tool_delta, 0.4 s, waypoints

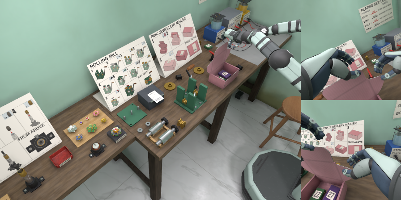R 517 821 1260, -66 53 -53, -62 1 79, 22, tips 13 22 104, 18 57 105, 4 57 105, -10 57 102. L 466 736 1209, 13 83 55, 66 34 -67, 32, tips 13 -17 105, 17 -61 105, 4 -62 105, -10 -62 102. Base. Camera 996, -2 72 69, 100 2 0

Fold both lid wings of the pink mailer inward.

R502502504500500502499t500500500i500500500m500500500r500500500 L499499503t500500500i500500500m500500500r500500500 B500500500
